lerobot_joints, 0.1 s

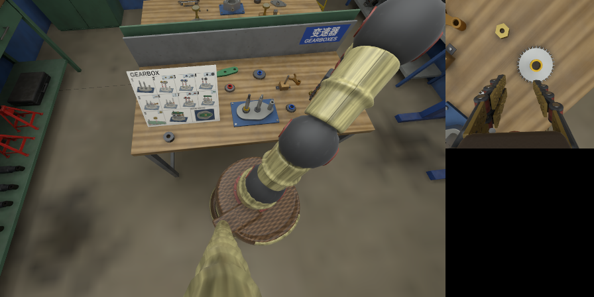R joints 67 18 27 90 1 37 -1, 280 -570 114, 6 -13 -99, -91 -41 0, 50. Torso joints 196. Camera 23 158 842, 32 -17 -93, -47 -88 0
{"j1.pos": 66.6, "j2.pos": 17.8, "j3.pos": 26.5, "j4.pos": 90.1, "j5.pos": 0.6, "j6.pos": 37.2, "j7.pos": -1.4, "grip.pos": 38, "t1.pos": 195.8}

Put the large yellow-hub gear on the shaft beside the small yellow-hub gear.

{"j1.pos": 68.8, "j2.pos": 22.0, "j3.pos": 26.6, "j4.pos": 86.6, "j5.pos": 0.2, "j6.pos": 35.8, "j7.pos": -0.4, "grip.pos": 38, "t1.pos": 195.8}
